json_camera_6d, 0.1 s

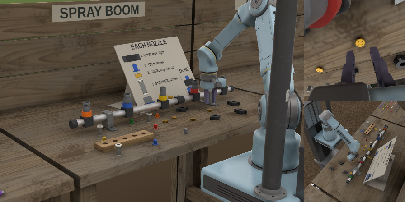R 230 -2 1908, 0 96 26, 86 -13 49, 26. Base. Camera 1375, 1 -96 -27
{"arm": {"position": [0.230, -0.002, 1.908], "rotation": [-0.507, -0.226, 0.832, 0.862, -0.134, 0.489], "gripper": 0.026}, "base": [0.000, 0.000, 0.000]}

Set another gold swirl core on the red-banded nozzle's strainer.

{"arm": {"position": [0.230, 0.003, 1.910], "rotation": [-0.507, -0.225, 0.832, 0.862, -0.135, 0.488], "gripper": 0.026}, "base": [0.000, 0.000, 0.000]}
